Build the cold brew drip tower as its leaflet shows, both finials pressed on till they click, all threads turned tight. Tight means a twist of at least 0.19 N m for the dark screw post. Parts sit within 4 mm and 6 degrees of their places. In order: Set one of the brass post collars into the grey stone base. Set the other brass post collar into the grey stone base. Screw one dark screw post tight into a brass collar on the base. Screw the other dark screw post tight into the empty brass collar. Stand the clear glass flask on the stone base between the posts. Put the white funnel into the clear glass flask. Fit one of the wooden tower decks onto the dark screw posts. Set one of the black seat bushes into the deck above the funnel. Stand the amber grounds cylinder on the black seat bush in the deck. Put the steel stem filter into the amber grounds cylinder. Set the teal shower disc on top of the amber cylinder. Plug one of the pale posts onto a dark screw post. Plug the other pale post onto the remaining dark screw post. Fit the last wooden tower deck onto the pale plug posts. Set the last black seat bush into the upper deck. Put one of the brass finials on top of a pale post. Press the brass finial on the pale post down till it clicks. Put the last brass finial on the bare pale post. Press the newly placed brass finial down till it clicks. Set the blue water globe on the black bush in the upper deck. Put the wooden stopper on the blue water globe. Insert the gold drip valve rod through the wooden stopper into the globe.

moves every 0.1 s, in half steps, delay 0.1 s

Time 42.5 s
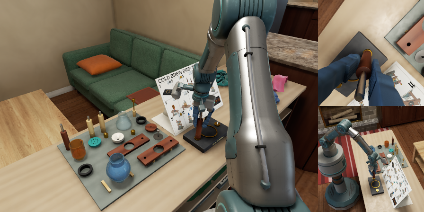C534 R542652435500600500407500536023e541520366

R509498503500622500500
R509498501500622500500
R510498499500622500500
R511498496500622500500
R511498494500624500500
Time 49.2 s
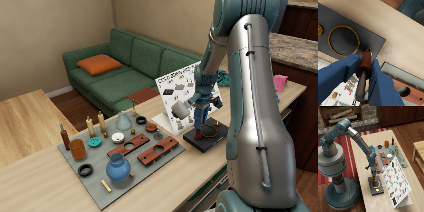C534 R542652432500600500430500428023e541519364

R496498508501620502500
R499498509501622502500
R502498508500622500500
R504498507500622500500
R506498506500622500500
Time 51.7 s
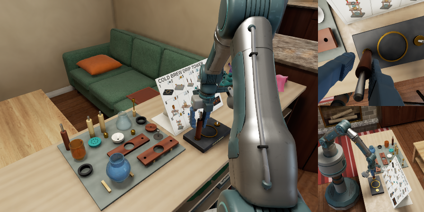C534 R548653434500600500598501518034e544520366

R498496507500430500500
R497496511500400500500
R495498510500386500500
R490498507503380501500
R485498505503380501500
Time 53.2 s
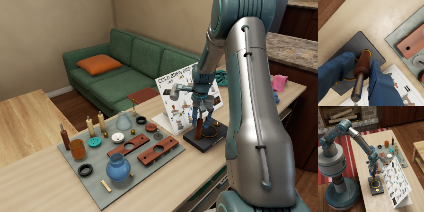C534 R541653434500600500402500517034e541520366

R507496481500378500500
R507496483500378500500
R508498487500380500500
R513498488500380500500
R514498491500378500500
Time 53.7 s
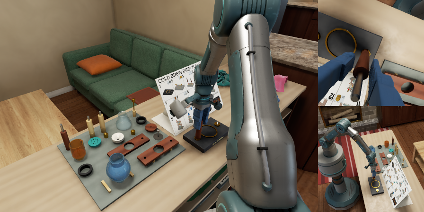C534 R542652430499600500437499422034e542518364

R515496495500378500500
R516496499500380500500
R515498502502380499500
R512498505502378499500
R507498508500380500500
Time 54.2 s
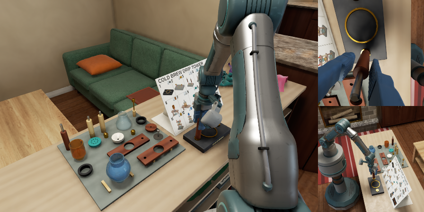C534 R546652430499600500539500408034e544518364

R504496511500390500500
R501498510502408499486
R501498504502444499500
hold
R499496498
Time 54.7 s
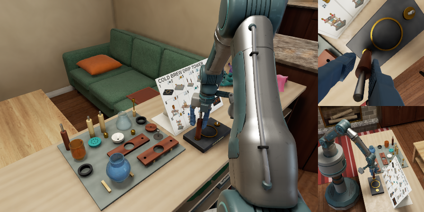C534 R548653433499600499595500469024e544520365

R499496496500506500500
R498496494500536500494
R495496491500572500500
R493496490500600500500
R493496490500612500500
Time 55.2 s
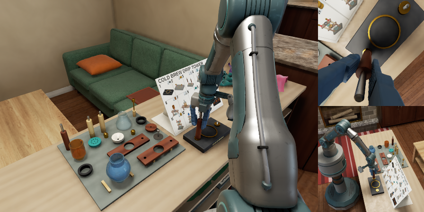C534 R547653432500600499585500448023e544519365

R491496490500620500500
R489496493500622500500
R488496495498622501500
R489496497499620503500
R489496499501620502500
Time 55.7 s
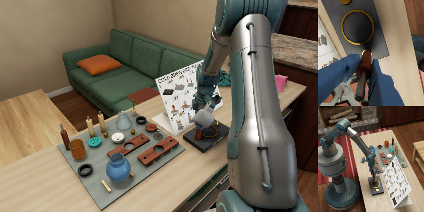C534 R544653431501600500498500400023e542519364

R490496501501622502500
R491496505499622503500
R493496504499622503500
R495496506501622502500
R498496507500622500500
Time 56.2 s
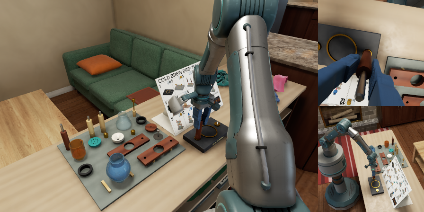C534 R542653432500600500411500454023e541519365

R500496506500622500500
R502496508500622500500
R506496505500622500500
R508496504500620500500
R509496501500620500500
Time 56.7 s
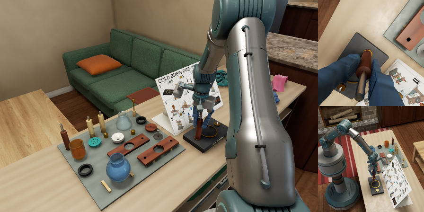C534 R542653436500600499417500556023e541521366

R511496501500622500500
R510496499500622500500
R511496496500622500500
R510496493500622500500
R510496491498622501500
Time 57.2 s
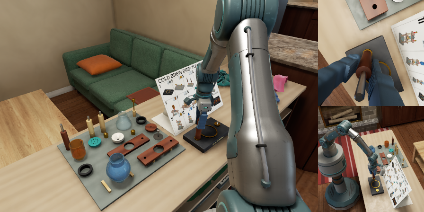C534 R545653437500600500509500600023e543522367

R509496489498620501500
R507496487498618501500
R505496488497610499500
R503496489498594501500
R501496491498556501500
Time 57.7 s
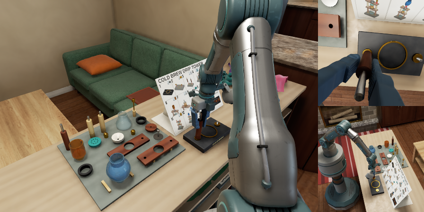C534 R547653435500600500591500542023e544521366

R498496494498522501500
R499496496
hold
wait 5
R499496496500500500510
hold
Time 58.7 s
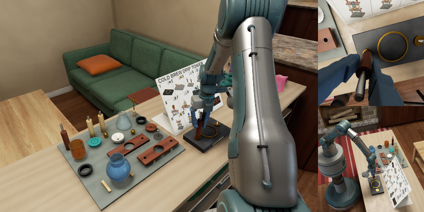C534 R548653434500600500598500518023e544520366

hold
hold
hold
hold
R497496499500480500500
R499496503500446500500
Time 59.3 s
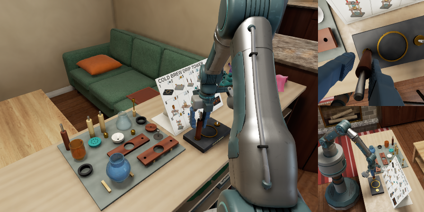C534 R548653434500600500598500518033e544520366

R497496509500412500500
R495496512501392502500
R491498511501382502500
R490498507503380501500
R485496505502378499500
